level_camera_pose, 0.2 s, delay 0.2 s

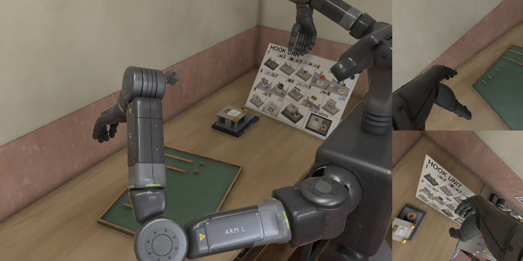R 373 529 1369, -34 87 -34, 61 49 63, 40, tips 15 19 124, 21 73 126, 4 75 125, -12 75 122, -27 77 109. L -179 519 736, 0 100 0, 78 0 -63, 96, tips 15 12 123, 21 -106 124, 4 -106 125, -13 -107 122, -28 -104 102. Base. Camera 845, -1 55 84, 100 1 0
R593632592466587466561549563040t500500500i500500500m500500500r500500500l500500500 L455630434500600500578500437096t500500500i500500500m500500500r500500500l500500500 B500500500

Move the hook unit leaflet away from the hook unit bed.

R610629603465587465561549562040i500502500l500499500
